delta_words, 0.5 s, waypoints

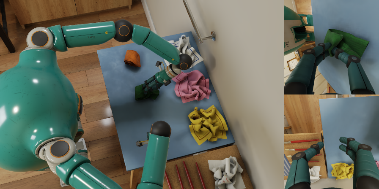R 115 1299 338, -1 100 0, -27 0 96, 40, tips 0 -29 145, 12 28 147, -12 28 147. L 91 1369 637, -65 72 -26, 68 70 22, 0, tips 0 7 146, 12 -8 148, -12 -8 148. Base. Camera 2180, 4 91 41, 100 -5 0

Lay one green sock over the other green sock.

R right 0 open 1t500499500i500501500m500500500 L right 12 down 3 away 5 tipnear 1 ccw 1 tipright 1t500487494i500512495m500512495 B500500500
